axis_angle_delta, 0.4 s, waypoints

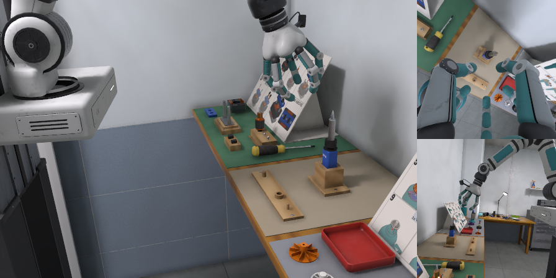R 614 47 277, 37 3 -93, -13 -99 -9, 70, tips 0 -43 146, 40 -14 147, 25 35 147, -25 35 147, -41 -13 147. Base. Camera 372 -875 550, 2 92 -39, 100 -5 -6

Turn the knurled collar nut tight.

position: -1.3 -0.1 0.4; rotation: -0.16 -0.81 0.56 2.7; gripper: 7.0; thumb: 0.0 0.0 0.1; index: 0.0 0.0 0.0; middle: 0.0 0.0 0.0; ring: 0.1 0.0 0.0; little: 0.0 0.0 0.0
base: 0.0 0.0 0.0
